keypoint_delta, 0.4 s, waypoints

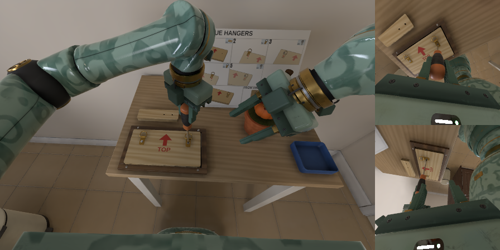R 120 281 205, -59 80 6, 24 25 -94, 56. L -1 326 277, 0 100 2, 68 1 -73, 29. Base. Head 1 54. Camera 516, 0 80 59, 100 0 0

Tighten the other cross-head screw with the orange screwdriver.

R500500501 L499496501479500518521501478 B500500500
